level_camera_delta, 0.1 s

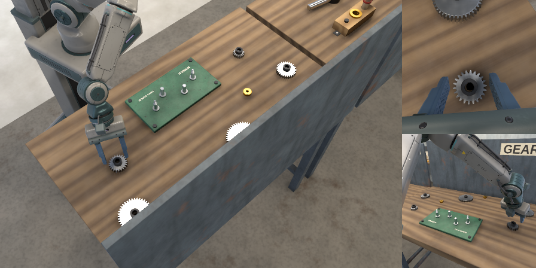R -260 1069 570, 17 87 -47, -95 1 -32, 56. Camera 1132, 0 85 52, 100 0 0

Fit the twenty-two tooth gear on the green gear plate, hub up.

R500504501
